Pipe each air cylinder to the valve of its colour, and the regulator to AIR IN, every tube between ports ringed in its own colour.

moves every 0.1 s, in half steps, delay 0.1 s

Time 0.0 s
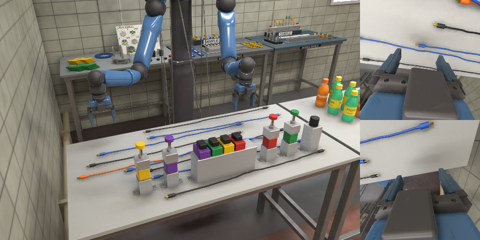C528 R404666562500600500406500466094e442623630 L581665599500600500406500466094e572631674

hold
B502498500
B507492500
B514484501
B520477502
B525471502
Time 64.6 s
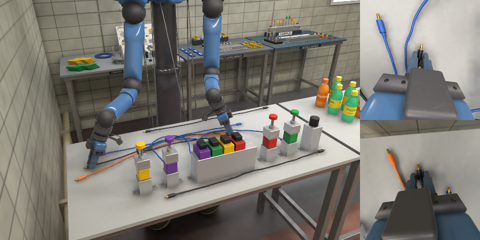C528 R398691511463591481453500588022e437633601 L563691577542591498494500400015e543638658

hold
hold
hold
hold
hold
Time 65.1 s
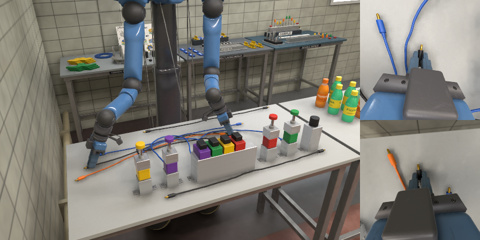C528 R398691511463591480453501588012e437633601 L563691577542591498494500400012e543638658

hold
hold
hold
hold
hold
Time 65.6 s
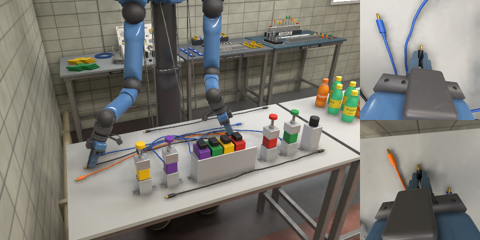C528 R398691511463591480453501588012e437633601 L563691577542591498494500400012e543638658

L499502502
hold
hold
R504486501 L498488501
R506468502500496500500 L496472499499502502500
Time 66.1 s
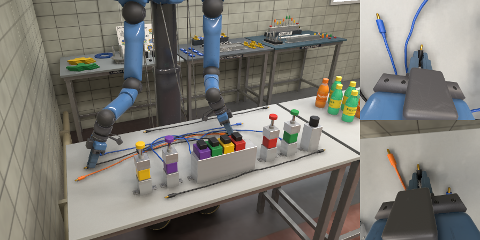C528 R398690511463591480453500588012e437633601 L563690577542591498494500400012e543638658

R516450495498484499500 L491452489498512501500
R527436487494472498500 L487438479496522501500
R538434478495468496500 L486438464494528500500
R547438470495466496500 L484446449496528501500
R557446465493464496500 L479456439496526501500
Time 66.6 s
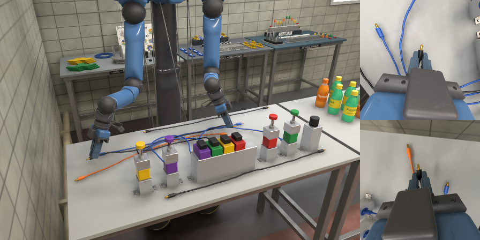C528 R407674507471590468433505574012e438634603 L559675569540591486475496403012e543637656

R565454464495464494500 L474464434495528503500
R571460467495466494500 L471474431495528503500
R573462474495466494500 L465480431493528502500
R574462483495464494500 L459484435493528504500
R577462488497464495500 L454488440494528505500
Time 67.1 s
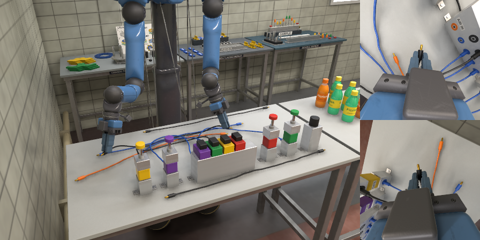C528 R426662499489589457412512547012e440633600 L550668550532590472450490414012e541635644

R579464495497464495500 L448492444494526505500
R580464497498464493500 L443492447494526505500
R580468504500466494500 L440492448495528503500
R581472508499466496500 L438494450494528505500
R584482513500464494500 L435496451496528505500
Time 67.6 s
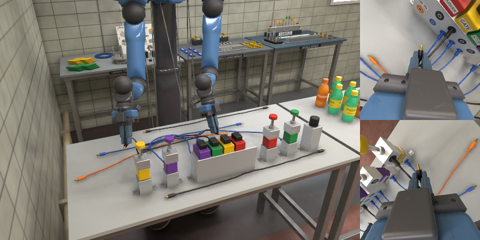C528 R449653498508589455402516515012e443633599 L534667535520590461430485430012e537632635

R585488516500464494500 L433496452496530505500
R585494516502464494500 L431498452496530505500
R585502515502464494500 L434500449496530507500
R579512514502466494500 L439502446496528507500
R573520508504468495500 L450506445496526505500
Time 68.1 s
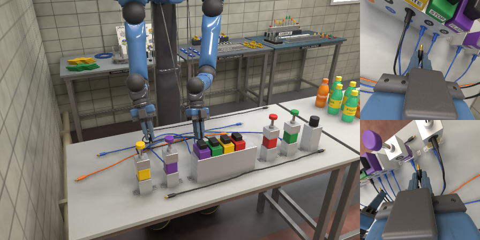C528 R472653502527588462404521481012e447632598 L516667521504589454414479453012e533627625

R558522495503474497500 L468512448496524505500
R540520485501480496500 L487514454497518503500
R522516484501488498500 L500510466498510501500
R509508484 L504506480
R502502492 L504504493499502502500
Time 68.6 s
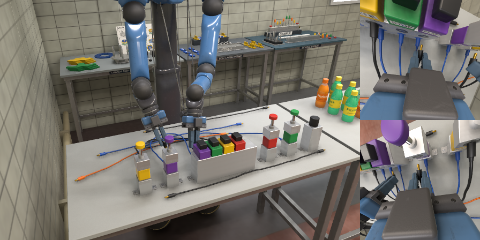C528 R482658499534588468409523467012e449630593 L512670510495588453409477466012e532621616

hold
hold
hold
R500500500
hold
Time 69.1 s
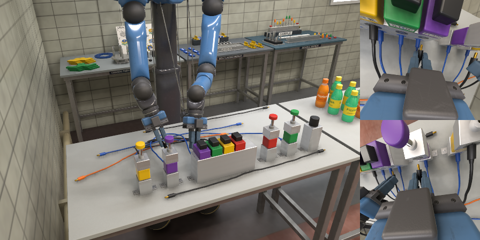C528 R482658499534588468409523467012e449630593 L512670510494588453409476467012e533621616

hold
hold
hold
hold
R502500492 L500498492
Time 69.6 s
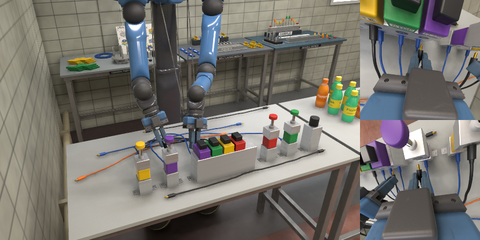C528 R482658499534588468409523467012e449630593 L512670510494588453409476467012e533621616

R505500485 L503498484
R505500483 L505500483
R505500483 L507502485
R505500485 L507500485
R506498487 L505498485
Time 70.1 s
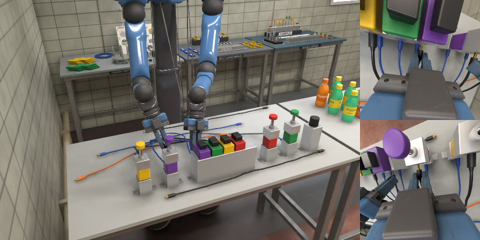C528 R483658494534588468409523467012e450628589 L513670506494588453409476467012e533619612

R505498491 L503498490
hold
hold
R505498491 L503498490
R507498483 L507498483
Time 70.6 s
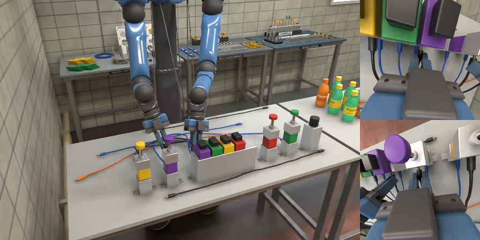C528 R484658493534589468409523467012e450628588 L514670505494588453409476467012e533617611

R508500480 L508498480
R509500476 L509500478498498499500
R511500472 L510500474
R511500470 L511500472
R511498470 L510500474
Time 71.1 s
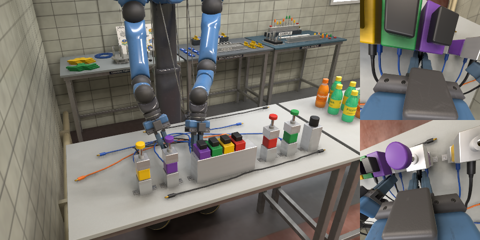C528 R484658492534589471409523467012e451625584 L514670503494589454409477466012e533614607

R511498470
hold
hold
hold
R507498483 L506498487
